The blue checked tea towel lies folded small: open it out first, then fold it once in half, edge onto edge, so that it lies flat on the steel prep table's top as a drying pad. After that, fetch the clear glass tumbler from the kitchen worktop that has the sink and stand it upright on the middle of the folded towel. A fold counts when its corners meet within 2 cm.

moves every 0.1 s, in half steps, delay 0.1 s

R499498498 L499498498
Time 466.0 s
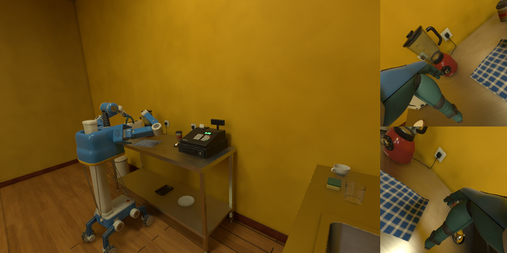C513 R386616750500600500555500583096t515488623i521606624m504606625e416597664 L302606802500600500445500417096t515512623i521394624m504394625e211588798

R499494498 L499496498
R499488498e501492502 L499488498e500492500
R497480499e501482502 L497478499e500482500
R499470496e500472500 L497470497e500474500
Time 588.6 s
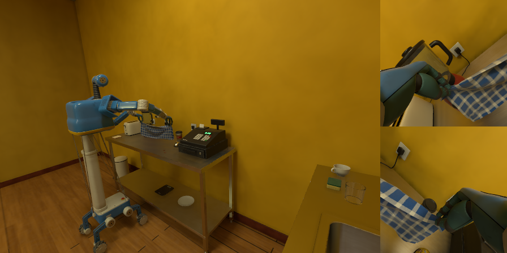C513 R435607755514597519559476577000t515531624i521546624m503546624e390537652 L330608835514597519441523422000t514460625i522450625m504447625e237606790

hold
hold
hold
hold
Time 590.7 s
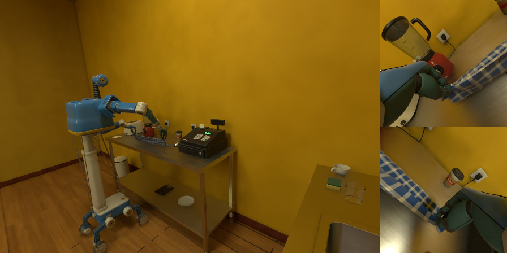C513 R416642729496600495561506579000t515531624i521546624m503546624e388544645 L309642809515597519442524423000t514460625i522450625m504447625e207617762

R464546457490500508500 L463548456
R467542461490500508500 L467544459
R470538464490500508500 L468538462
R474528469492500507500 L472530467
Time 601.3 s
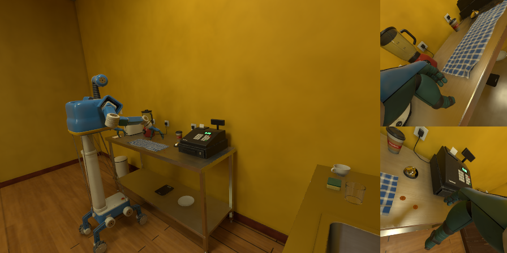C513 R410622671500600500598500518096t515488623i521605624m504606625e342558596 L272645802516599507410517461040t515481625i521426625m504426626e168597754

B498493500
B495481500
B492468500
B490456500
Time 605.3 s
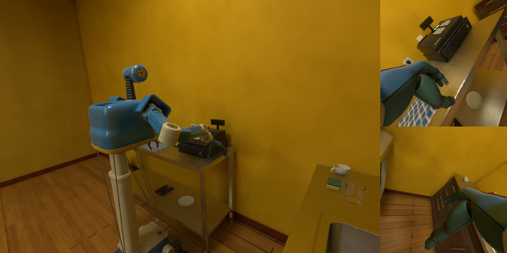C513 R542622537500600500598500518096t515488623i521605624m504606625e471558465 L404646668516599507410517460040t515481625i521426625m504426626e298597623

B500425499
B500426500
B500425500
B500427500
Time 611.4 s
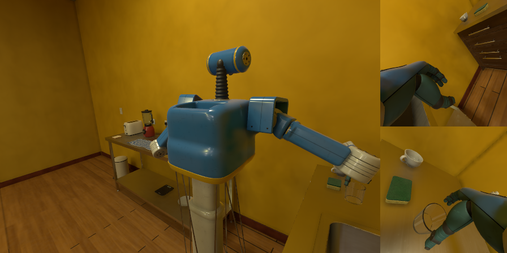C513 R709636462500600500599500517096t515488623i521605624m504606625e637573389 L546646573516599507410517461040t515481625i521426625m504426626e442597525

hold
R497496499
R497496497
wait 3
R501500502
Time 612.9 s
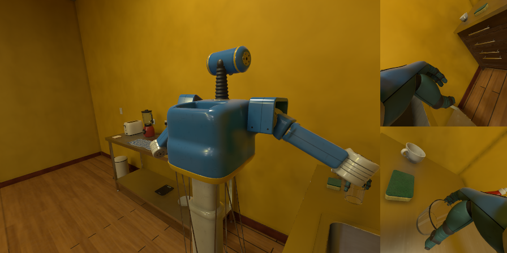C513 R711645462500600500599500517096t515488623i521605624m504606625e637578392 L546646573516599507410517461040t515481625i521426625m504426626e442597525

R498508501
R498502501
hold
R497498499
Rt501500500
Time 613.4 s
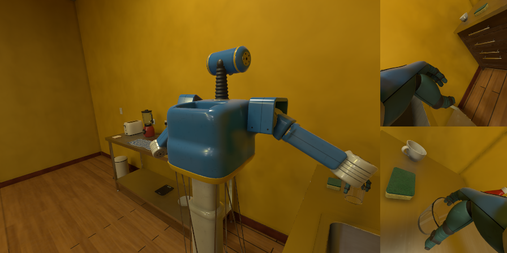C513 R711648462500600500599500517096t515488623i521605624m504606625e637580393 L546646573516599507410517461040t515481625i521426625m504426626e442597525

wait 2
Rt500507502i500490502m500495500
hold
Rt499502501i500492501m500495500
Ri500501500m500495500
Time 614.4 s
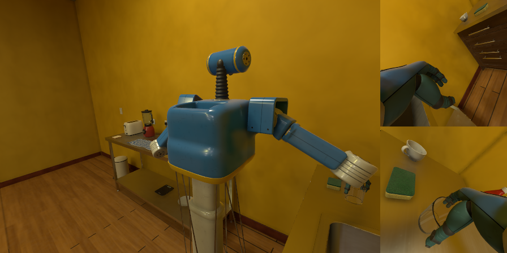C513 R711648462500600500599500517092t515491624i521599625m504596625e636580393 L546646573515599507410517461040t515481625i521426625m504426626e442597525

Rm500495500
Rm500495500
Rm500495500
Rt500502501m499500500
Rt501513503i500493501m500497500
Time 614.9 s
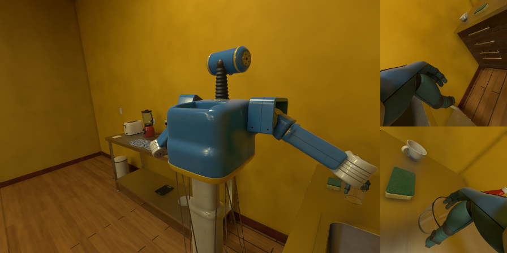C513 R711648462500600500599500517089t515491624i521599625m504590625e636580393 L546646573516599507410517461040t515481625i521426625m504426626e442597525

Rt501524503i500486502m500494499
Rt501532502i500480502m500490499
Rm500489499
Rt500523500i499482501m500486499
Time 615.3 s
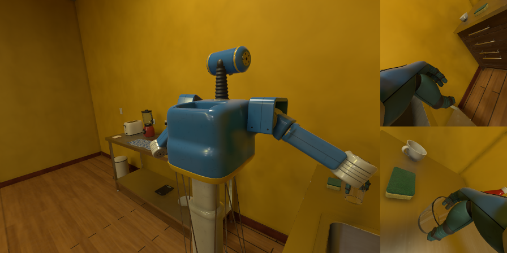C513 R710648462500600500599500517074t516502626i521594626m504589625e636580393 L546646573516599507410517461040t515481625i521426625m504426626e442597525

Rt500521500m501486498
hold
hold
R497492499
R497484499
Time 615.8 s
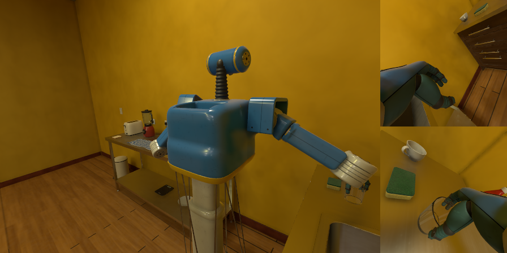C513 R711648462501600500599499517071t515503626i521591626m504588625e636580393 L546646573516599507410517461040t515481625i521426625m504426626e442597525

R498472501
R494460500
R489448498500502500500
R482438496
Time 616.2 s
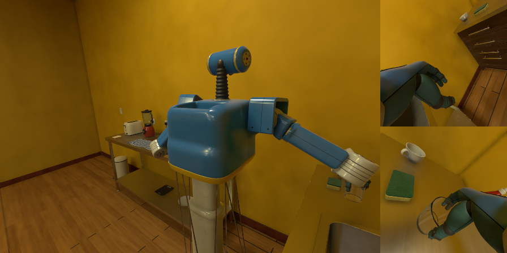C513 R710644462500600500599500517070t515504626i521590627m504587625e637577392 L546646573515599507410517461040t515481625i521426625m504426626e442597525

R469436496
R456438494
R438444498501498502500i500486500m500489498
R425450505501494502500e486468471
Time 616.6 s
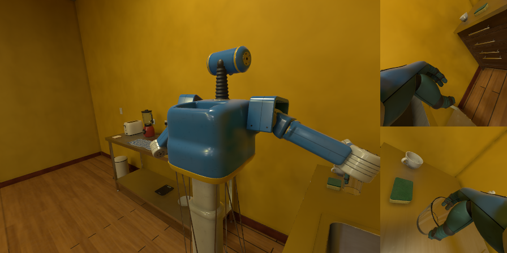C513 R705632461500600500599500516070t515504626i521590627m504587625e636571386 L546646573515599507410517461040t515481625i521426625m504426626e442597525

R419462517498490501500e490474478
R421476529498486501500e494488489
R433486538500486500500
R447494537500486500500
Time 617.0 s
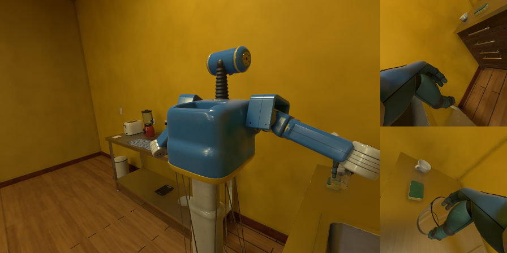C513 R689624465500600500597500523069t515504626i521590626m504587625e633566382 L546645573516599507410517461040t515481625i521426625m504426626e442597525

R462496530500490500500
R477496519500494500500
R486496509501496502500
hold
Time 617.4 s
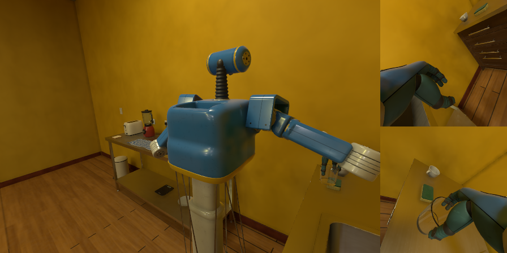C513 R681624471500600500595500530069t515504626i521590626m504587625e634568383 L546646573515599507410517461040t515481625i521426625m504426626e442597525

hold
hold
B497502500
B489510501
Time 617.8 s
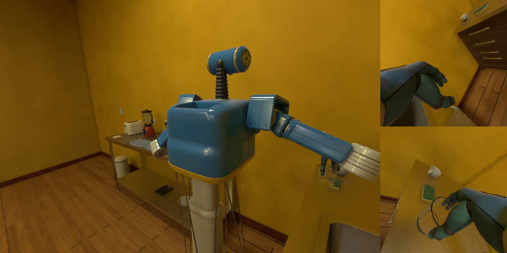C513 R680624472499600500595501531069t515504626i521590626m504587625e634568383 L546646573515599507410517461040t515481625i521426625m504426626e442597525

B478520502
B468530502
B462536503
B460537503
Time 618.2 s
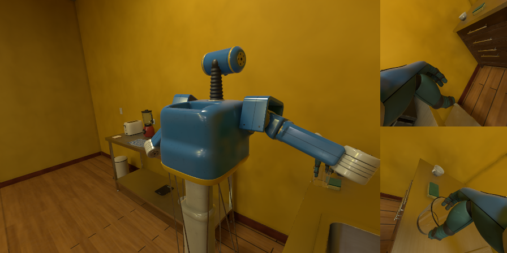C513 R668625470498600500595501532069t515504626i521590626m504587625e623568382 L533645571515599507410516460040t515481625i521426625m504426626e430597523

R487490505 B462535503
B469528503
B479519502
B491508501
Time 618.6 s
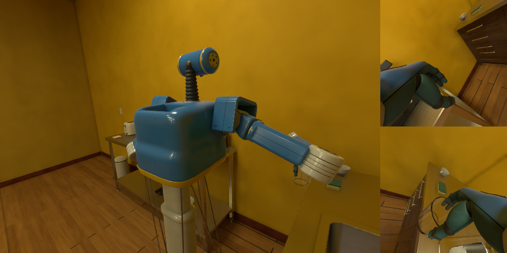C513 R644623471500600500595500533069t515504626i521590626m504587625e602568381 L509646570516598507410518459040t515481625i521426625m504426626e408597520

B498502500
B501504500
B501509500
B501515500
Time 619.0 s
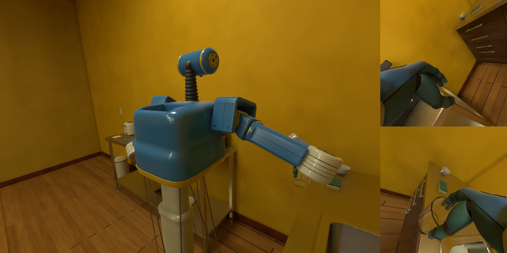C513 R644625470499600500595501532069t515504626i521590626m504587625e598568381 L508645569515599507410517459040t515481625i521426625m504426626e405598520

B500520500
B500524500
B500528500
B500531500
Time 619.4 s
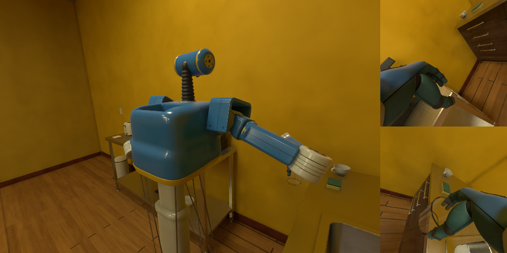C513 R636624477499600500595501533069t515504626i521590626m504587625e592568387 L500645576515599507410517459040t515481625i521426625m504426626e398597525

L500498500 B500534500
B500537500
Ri498487501m501489499 B500541500
B500545500
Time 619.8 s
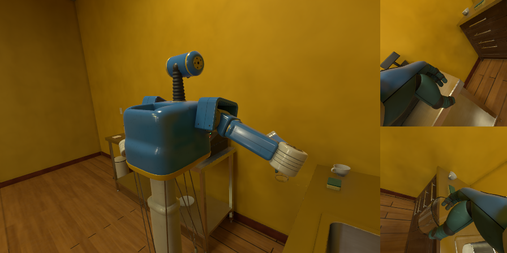C513 R624625487499600500595501533069t515504626i521590626m504587625e581568397 L489645586515599507410517459040t515481625i521426625m504426626e387597535

B500550500
B500553500
B500556500
B500558500
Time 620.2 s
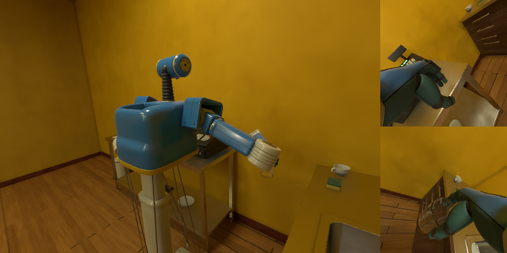C513 R607625501499600500595501533070t515504626i520590626m504587626e565568410 L472645600515599507410517459040t515481625i521426625m504426626e371597549

B500560500
B500563500
B500566500
B500567499
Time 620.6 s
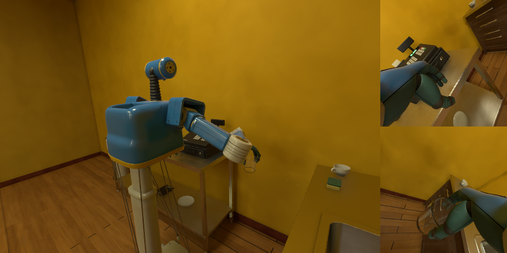C513 R587624519499600500595501533070t515504626i520590626m504587626e545568428 L451645618515599507410517459040t515481625i521426625m504426626e351597566

B500570500
B500572500
B500573500
B500573500
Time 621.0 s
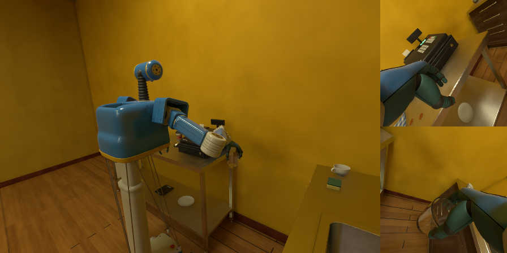C513 R564625539499600500595501532070t515504626i520590626m504587626e522568447 L428645638515599507410517459040t515481625i521426625m504426626e328597586

B500574500
B500574500
B500575500
B500575500
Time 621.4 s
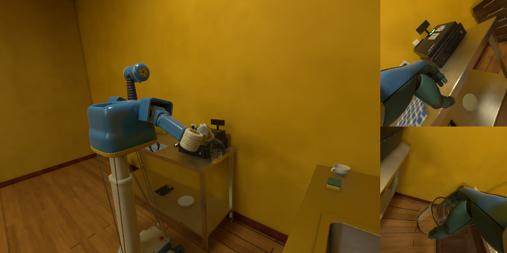C513 R539624560499600500595501532070t515504626i520590626m504587626e497568469 L403646659515599507410517459040t515481625i521426625m504426626e303597607

B500576500
B500575500
B500573500
B500574500
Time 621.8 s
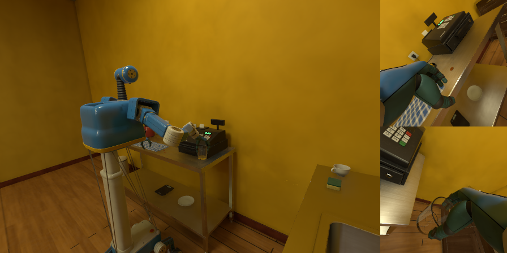C513 R517624579499600500595501532070t515504626i520590626m504587626e472568490 L382646678515599507410517459040t515481625i521426625m504426626e279597629

B500573500
B500571500
B500569500
B500568500
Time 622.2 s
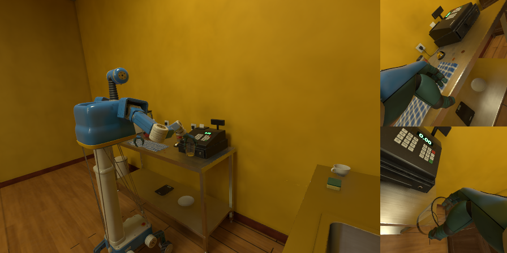C513 R490624603499600500595501532070t515504626i520590626m504587626e448568511 L355646701515599507410517459040t515481625i521426625m504426626e255597649

B500565500
B500562500
B500560500
B500557500
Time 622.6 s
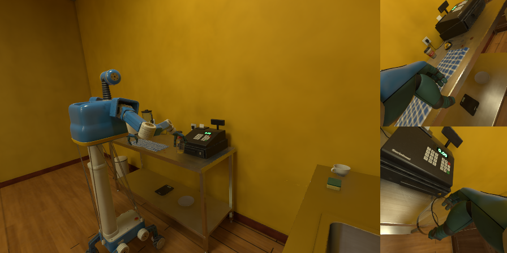C513 R468624621499600500595501532070t515504626i520590626m504587626e426568530 L333646720516599507410517459040t515481625i521426625m504426626e233597668

Rt499520500i500486500 B500556500
B500552500
B500549500
B500545500
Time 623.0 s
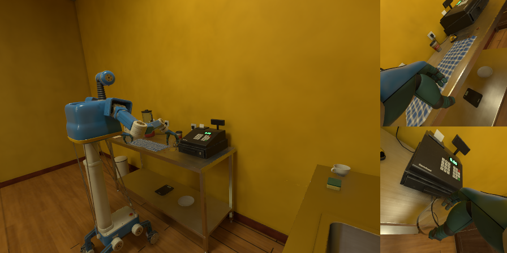C513 R450624637499600500595501532069t514504626i521590626m504587626e408568545 L315646736516599507410517459040t515481625i521426625m504426626e214597684

B500541500
B500538500
B500534500
B500531500
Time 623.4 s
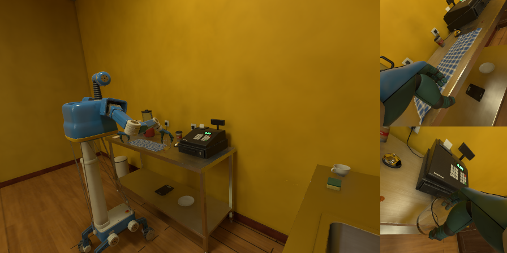C513 R437624648500600500595501532069t514504626i521590626m504587626e394568558 L301646747516599507410517459040t515481625i521426625m504426626e200597696

B500526500
B500522500
B500518500
B500514500
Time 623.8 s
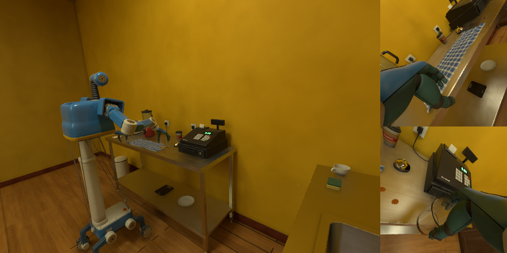C513 R428624656500600500595501532069t514504626i521590626m504587626e385568565 L293646755516599507410517459040t515481625i521426625m504426626e191597704

Rt501520501 B500510500
hold
B501504500
B503512500
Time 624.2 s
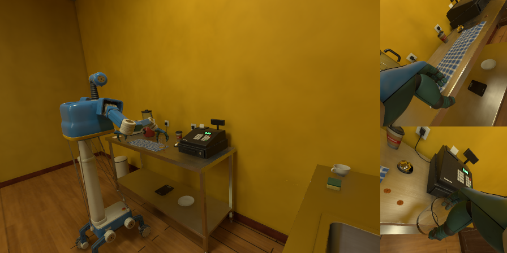C513 R425624658500600500595501532070t515503626i521590626m504587626e381568568 L290646757516599507410517459040t515481625i521426625m504426626e188597707

B505526499
B507539499
B510549500
B511556500
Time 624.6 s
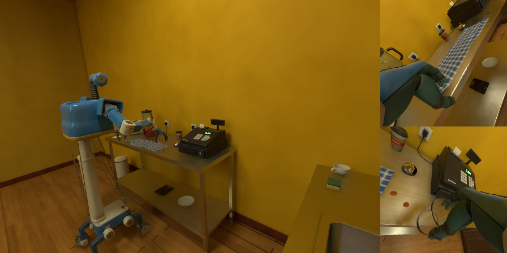C513 R420626665498600501595501532070t515503626i521590626m504587626e375568576 L285645765515599508410517460040t515481625i521426625m504426626e181597715

B512560500
B512559500
B511553500
B509544500
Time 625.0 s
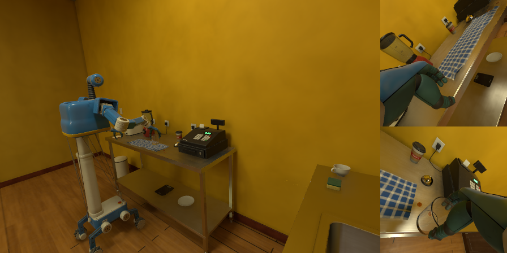C513 R403624687500600499595500532070t515503626i521590626m504587626e360568597 L268646786516599507410517459040t515481625i521426625m504426626e165596736

B507533500
B504519500
hold
hold
